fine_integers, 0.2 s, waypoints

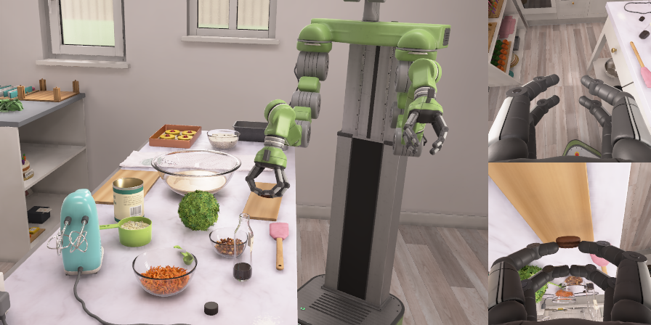R 687 5 970, 41 10 -91, -22 97 1, 25, tips 18 -22 131, 18 19 131, -18 7 128, -18 -8 128. L 475 386 1155, 64 30 -71, 43 -90 0, 31, tips 18 24 147, 18 -23 147, -18 -24 147, -18 23 147. Base. Camera 1854 785 1519, -77 -56 -30, -60 80 3
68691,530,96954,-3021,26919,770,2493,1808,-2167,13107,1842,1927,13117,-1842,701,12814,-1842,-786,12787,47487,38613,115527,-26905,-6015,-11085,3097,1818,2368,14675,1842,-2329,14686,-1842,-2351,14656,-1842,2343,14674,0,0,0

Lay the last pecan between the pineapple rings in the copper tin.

68105,-628,98365,-2804,26895,618,1015,1816,-1641,12870,1842,1087,12754,-1842,646,12798,-1842,-687,12772,47475,38613,115525,-26894,-6008,-11088,3088,1818,2377,14673,1842,-2295,14733,-1842,-2417,14673,-1842,2374,14706,-13,-17,4
